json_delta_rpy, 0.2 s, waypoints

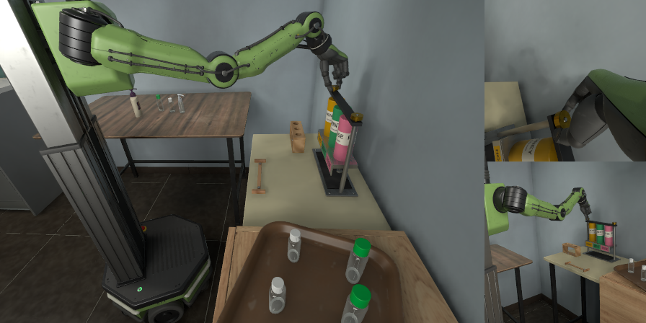R 774 -209 1039, 9 -28 -96, 95 30 0, 14, tips 15 27 124, 15 69 126, 6 44 74, -10 40 66. Base. Camera 236 -906 1292, 23 81 -55, 95 -30 -6

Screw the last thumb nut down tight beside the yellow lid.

{"arm": {"position": {"x": 0.2, "y": 0.0, "z": 0.6}, "rotation": {"roll": 4.5, "pitch": 1.2, "yaw": -5.5}, "grip": 0.00, "thumb": {"thumb_x": 2.0, "thumb_y": 19.0, "thumb_z": -6.0}, "index": {"index_x": 3.0, "index_y": -22.0, "index_z": -7.0}, "middle": {"middle_x": 0.0, "middle_y": 0.0, "middle_z": -2.0}, "ring": {"ring_x": 0.0, "ring_y": 0.0, "ring_z": -2.0}}, "base": {"forward": -0.1, "left": 0.0, "turn_left": 0.0}}
